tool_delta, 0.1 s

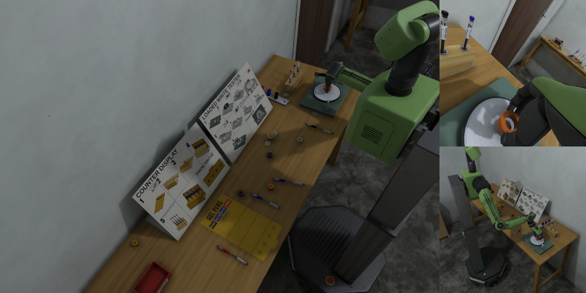R 439 1223 1254, -2 100 0, 32 1 95, 35, tips 15 21 125, 24 71 125, 6 71 125, -10 43 56. Base. Camera 1294, -9 80 59, 99 11 0

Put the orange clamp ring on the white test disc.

R500500505500500498485t502518496i499491498m500492497r500500500 B500500500
